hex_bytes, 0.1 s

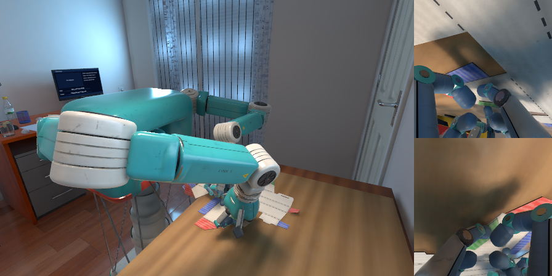R 59 403 448, -17 94 30, -47 -35 81, 1, tips 0 5 119, 19 0 91, 0 19 91, -19 0 91. L 35 400 532, -11 84 -52, 49 51 71, 5, tips 0 -1 123, 19 0 91, 0 -19 91, -19 0 91. Base. Camera 1220, -1 34 94, 100 3 0

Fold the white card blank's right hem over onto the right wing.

800800800800800800B0E800800800800800800800800800800800800800800800800800800C02800800800800800800800800800800800800800800800
